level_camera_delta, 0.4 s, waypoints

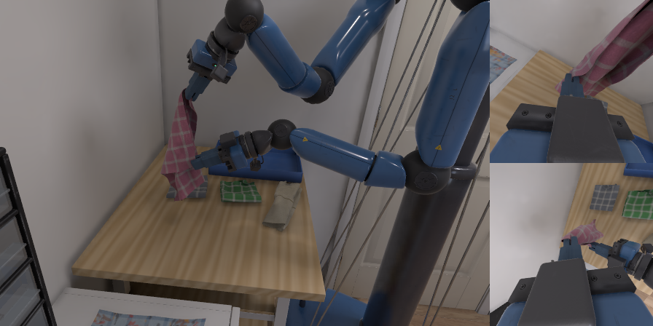R -112 195 752, -50 81 31, 84 37 40, 2. L -97 365 729, -92 39 -2, -13 -25 96, 2. Base. Camera 583, 3 44 90, 100 -6 0

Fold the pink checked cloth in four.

R502501503502492499502 L501499496496504499501 B500500500
